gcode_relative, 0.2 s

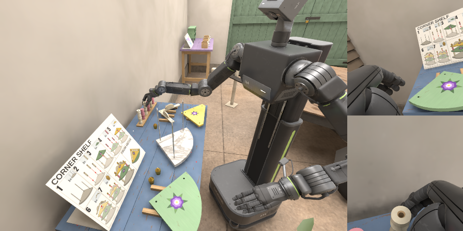R 618 -508 102, 50 18 -85, 34 -94 0, 19, tips 12 21 104, 20 52 106, 5 53 105, -8 34 52, -18 33 48. L 421 382 178, 35 -35 -87, -93 -7 -35, 81, tips 13 10 103, 18 -89 104, 3 -90 105, -11 -90 102, -24 -88 86. Base. Camera 728 619 729, -23 -80 -55, -95 30 -4

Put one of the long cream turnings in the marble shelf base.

T1 G91 G1 X-3.2 Y5.6 Z28.4 A0.0 B0.0 C1.5 S4.3
T1 M100 (middle) 0.0 -1.2 -0.2
